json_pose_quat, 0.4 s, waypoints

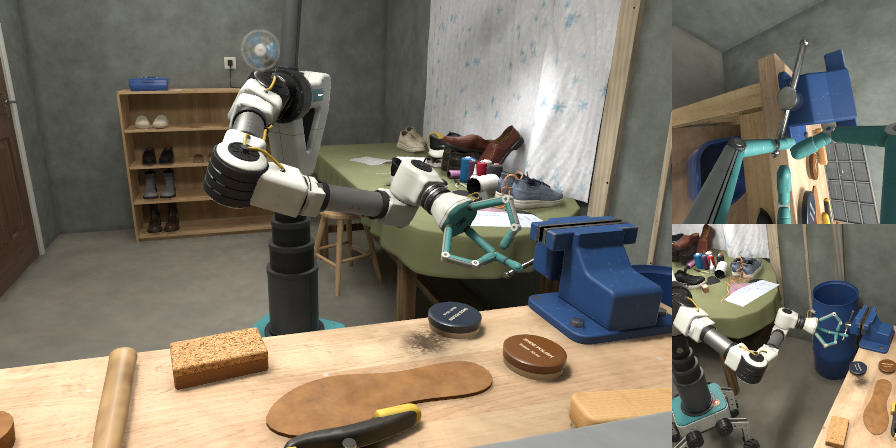R 697 -434 906, 79 -50 -35, -17 -73 66, 16, tips 0 12 194, 13 7 146, -14 8 146. Base. Camera 749 -1261 1237, -41 86 -31, 90 43 0
{"arm": {"position": [0.697, -0.434, 0.906], "rotation": [0.357, 0.815, 0.092, 0.446], "gripper": 0.016, "thumb": [0.000, 0.012, 0.194], "index": [0.013, 0.007, 0.146], "middle": [-0.014, 0.008, 0.146]}, "base": [0.000, 0.000, 0.000]}

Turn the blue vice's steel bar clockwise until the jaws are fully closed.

{"arm": {"position": [0.765, -0.383, 0.881], "rotation": [0.356, 0.817, 0.093, 0.443], "gripper": 0.000, "thumb": [0.000, 0.003, 0.199], "index": [0.014, 0.008, 0.146], "middle": [-0.014, 0.008, 0.145]}, "base": [0.000, 0.000, -0.001]}
